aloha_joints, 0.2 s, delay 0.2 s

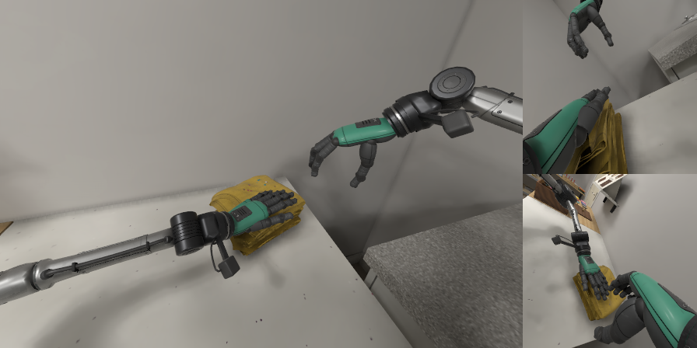R joints 107 63 -83 98 124 -65 -40, 523 -174 1044, 6 17 -98, 31 94 18, 70, tips 15 5 125, 21 89 126, 4 89 126, -13 90 122, -27 88 110. L joints 73 45 -82 111 37 -20 34, 529 -40 874, 31 -43 -85, -50 68 -53, 29, tips 56 -104 74, 27 -143 97, 5 -153 102, -18 -145 98, -40 -123 85. Torso joints 202. Base. Head -2 22. Camera 172 -3 1271, 85 -3 -53, -3 -100 1
[1.280, 0.790, -1.436, 1.930, 0.647, -0.344, 0.598, 0.30, 0.056, -0.104, 0.074, 0.027, -0.143, 0.097, 0.005, -0.153, 0.102, -0.018, -0.145, 0.098, -0.040, -0.123, 0.085, 1.875, 1.105, -1.446, 1.703, 2.167, -1.136, -0.700, 0.72, 0.015, 0.005, 0.125, 0.021, 0.089, 0.126, 0.004, 0.089, 0.126, -0.013, 0.090, 0.122, -0.027, 0.088, 0.110, 0.202, 0.000, 0.000, 0.000, -0.034, 0.385]

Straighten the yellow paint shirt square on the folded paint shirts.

[1.259, 0.784, -1.435, 1.916, 0.629, -0.331, 0.596, 0.30, 0.055, -0.104, 0.074, 0.027, -0.143, 0.097, 0.005, -0.153, 0.102, -0.018, -0.145, 0.098, -0.040, -0.122, 0.085, 1.875, 1.105, -1.446, 1.703, 2.167, -1.136, -0.700, 0.73, 0.015, 0.004, 0.125, 0.021, 0.089, 0.126, 0.004, 0.090, 0.126, -0.013, 0.090, 0.121, -0.028, 0.091, 0.108, 0.202, 0.000, 0.000, 0.000, -0.034, 0.385]
